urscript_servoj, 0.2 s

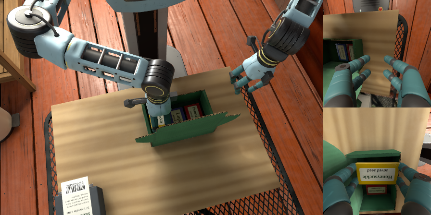R joints 103 25 -105 90 -78 82 64, 489 -73 844, -1 -1 -100, -100 3 1, 84, tips 19 -49 131, 19 51 131, -19 51 131, -19 -50 131. L joints 125 49 -124 102 -62 73 132, 476 199 891, -1 -17 -98, 0 98 -17, 28, tips 18 22 131, 19 -23 131, -19 -23 131, -19 22 131. Torso joints 564. Base. Camera 773 -133 1560, -39 10 -92, 24 97 0
servoj([1.8040, 0.4352, -1.8254, 1.5717, -1.3586, 1.4312, 1.1253]) # right
rq_move(63) # right
set_thumb([0.019, -0.049, 0.131]) # right
set_index([0.019, 0.051, 0.131]) # right
set_middle([-0.019, 0.051, 0.131]) # right
set_ring([-0.019, -0.050, 0.131]) # right
servoj([2.1841, 0.8522, -2.1661, 1.7779, -1.0737, 1.2795, 2.3107]) # left
rq_move(190) # left
set_thumb([0.018, 0.022, 0.131]) # left
set_index([0.019, -0.023, 0.131]) # left
set_middle([-0.019, -0.023, 0.131]) # left
set_ring([-0.019, 0.022, 0.131]) # left
set_torso([0.564])
set_base([0.000, 0.000, 0.0000])

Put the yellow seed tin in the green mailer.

servoj([1.7939, 0.4137, -1.8192, 1.5593, -1.3622, 1.4218, 1.1039]) # right
rq_move(97) # right
set_thumb([0.019, -0.034, 0.131]) # right
set_index([0.019, 0.026, 0.131]) # right
set_middle([-0.019, 0.027, 0.131]) # right
set_ring([-0.019, -0.027, 0.131]) # right
servoj([2.1846, 0.8535, -2.1660, 1.7795, -1.0739, 1.2786, 2.3110]) # left
rq_move(189) # left
set_thumb([0.018, 0.023, 0.131]) # left
set_index([0.019, -0.022, 0.132]) # left
set_ring([-0.019, 0.023, 0.131]) # left
